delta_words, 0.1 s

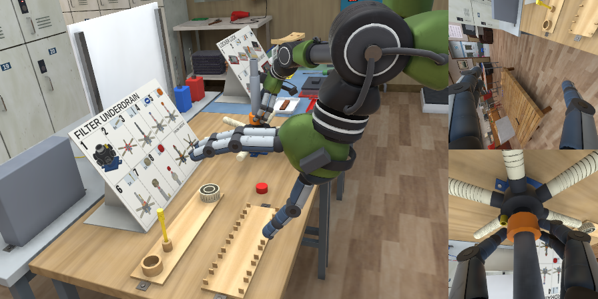R 64 467 1146, -47 88 -7, 11 -2 -99, 47, tips 0 -32 145, 12 31 146, -12 31 147. L -7 274 418, -81 56 17, 55 83 -12, 126, tips 0 75 145, 12 -74 147, -12 -74 147. Base. Camera 590, -4 45 89, 100 10 0

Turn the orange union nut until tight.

R down 1 near 1 cw 18 close 16t500521494i500484496m500484496 L right 0i500500500m500500500 B500500500
